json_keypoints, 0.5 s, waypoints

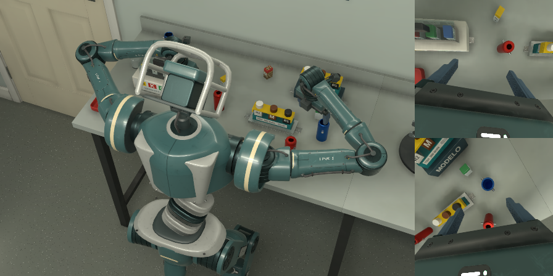R 394 -302 1021, 25 -6 -97, -42 -91 -5, 96. L 382 158 1030, 30 -6 -95, -21 -98 0, 110. Base. Camera -885 -514 2424, 57 28 -77, 38 -92 -5
{"right": {"points": [364.2, -294.6, 1137.0, 418.0, -249.2, 1023.9, 369.5, -354.1, 1017.9]}, "left": {"points": [346.2, 165.5, 1144.6, 368.6, 94.2, 1030.4, 395.9, 221.3, 1030.4]}, "base": [0.0, 0.0, 0.000]}

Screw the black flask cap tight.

{"right": {"points": [349.5, -313.2, 1145.1, 402.4, -260.0, 1031.2, 367.7, -385.1, 1030.6]}, "left": {"points": [347.0, 165.3, 1144.5, 369.4, 94.1, 1030.2, 396.7, 221.2, 1030.3]}, "base": [-0.2, 0.1, 0.000]}
